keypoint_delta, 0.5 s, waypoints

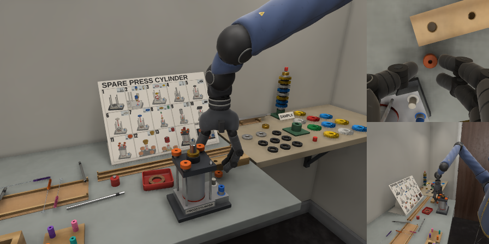R 95 380 624, 0 100 0, 100 0 2, 27, tips 0 -26 176, 15 24 178, -15 24 178. Base. Camera 1234, -1 36 93, 100 2 0

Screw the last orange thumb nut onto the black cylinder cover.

R500526502495499499504499499t500500500i500501500m500500500 B500500500
